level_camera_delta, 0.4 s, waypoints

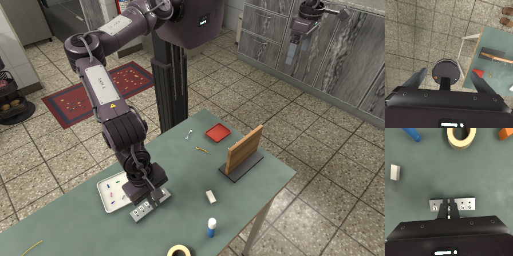R -117 666 352, 14 99 -5, -74 7 -67, 5. L 347 409 751, 0 100 0, -64 0 -77, 110. Camera 712, -1 71 70, 100 1 0

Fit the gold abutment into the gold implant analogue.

R502503505514499508502 L500500500500500500500
